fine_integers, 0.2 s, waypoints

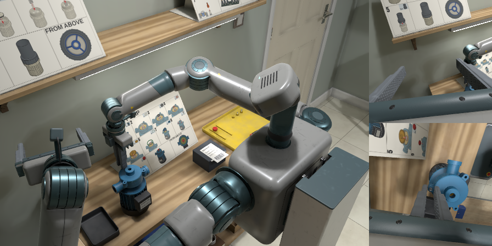R 584 206 1009, 0 1 -100, -100 -2 0, 17. L 411 480 1396, 92 -26 -28, -28 -96 -3, 128. Base. Camera -288 668 1939, 58 -54 -61, -68 -73 -1
58426,20622,100869,-22404,21879,129,1705,41122,47996,139585,23776,-3690,17844,12800,0,0,0

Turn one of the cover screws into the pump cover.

58412,20632,100866,-22425,21870,126,2244,41102,47972,139603,23773,-3700,17860,12800,-1,-6,3
